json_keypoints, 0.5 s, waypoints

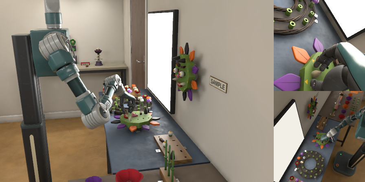R 409 103 88, -1 -5 -100, 87 49 -3, 25, tips 15 27 124, 24 66 125, 6 67 125, -10 42 59, -22 41 53. Base. Camera 198 -1295 626, 18 94 -28, 98 -19 -1
{"arm": {"points": [409.5, 108.8, 207.5, 389.2, 92.0, 88.4, 428.0, 114.1, 87.0], "thumb": [14.9, 27.0, 124.5], "index": [23.7, 66.3, 125.4], "middle": [5.5, 67.0, 125.5], "ring": [-10.3, 41.6, 58.6], "little": [-22.2, 40.5, 53.2]}, "base": [0.0, 0.0, 0.000]}

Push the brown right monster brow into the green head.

{"arm": {"points": [431.1, 63.7, 247.6, 410.0, 46.5, 128.4, 450.6, 69.6, 127.0], "thumb": [15.0, 25.8, 124.5], "index": [23.7, 67.5, 125.4], "middle": [6.5, 67.3, 125.5], "ring": [-10.3, 40.8, 64.5], "little": [-21.6, 39.2, 59.0]}, "base": [0.0, 0.4, 0.000]}
